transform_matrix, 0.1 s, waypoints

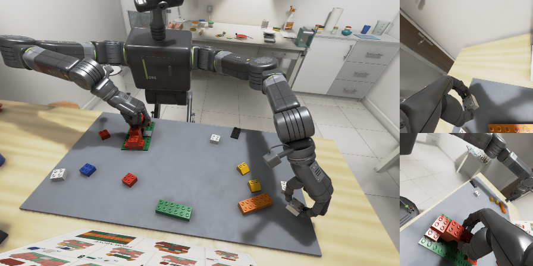R 433 -41 71, 1 1 -100, -1 100 1, 25, tips 16 26 124, 25 66 125, 7 66 124, -10 43 56, -22 42 51. L 732 449 73, 0 -1 -100, -74 -67 1, 27, tips 15 -25 124, 23 -67 125, 6 -67 125, -10 -43 56, -22 -42 51. Base. Camera 965 172 525, -74 3 -68, -1 100 5
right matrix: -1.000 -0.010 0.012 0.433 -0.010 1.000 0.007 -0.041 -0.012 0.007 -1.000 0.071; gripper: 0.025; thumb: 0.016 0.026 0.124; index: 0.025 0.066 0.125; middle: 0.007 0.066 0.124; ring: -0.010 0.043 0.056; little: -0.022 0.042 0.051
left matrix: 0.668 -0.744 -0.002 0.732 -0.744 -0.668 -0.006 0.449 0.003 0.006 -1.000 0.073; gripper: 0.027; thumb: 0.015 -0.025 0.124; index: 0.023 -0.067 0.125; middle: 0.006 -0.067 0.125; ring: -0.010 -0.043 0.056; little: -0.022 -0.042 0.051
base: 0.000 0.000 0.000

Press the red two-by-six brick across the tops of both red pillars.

right matrix: -1.000 -0.020 0.005 0.431 -0.020 1.000 -0.002 -0.043 -0.005 -0.002 -1.000 0.053; gripper: 0.011; thumb: 0.021 0.069 0.104; index: 0.021 0.046 0.118; middle: 0.005 0.046 0.115; ring: -0.011 0.043 0.057; little: -0.021 0.041 0.051
left matrix: 0.658 -0.753 0.001 0.731 -0.753 -0.658 -0.002 0.449 0.002 0.000 -1.000 0.072; gripper: 0.011; thumb: 0.015 -0.034 0.122; index: 0.023 -0.063 0.124; middle: 0.006 -0.061 0.123; ring: -0.011 -0.042 0.056; little: -0.021 -0.041 0.052
